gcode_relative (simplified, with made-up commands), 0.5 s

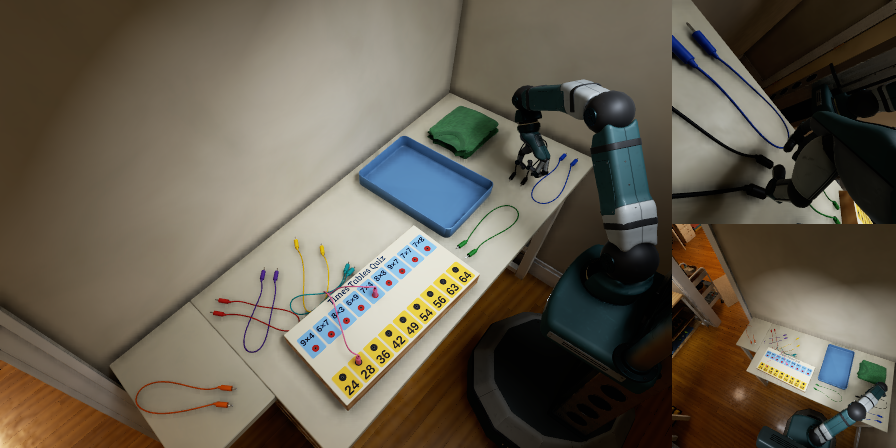R 406 -263 40, 8 30 -95, -97 26 0, 13, tips 17 27 107, 18 67 107, 6 44 74. Base. Camera 155 825 1098, 45 -41 -79, -75 -66 -8

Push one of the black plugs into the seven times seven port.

G91 G1 X1.8 Y-0.6 Z-21.6 A0.0 B0.0 C0.0 S13.0
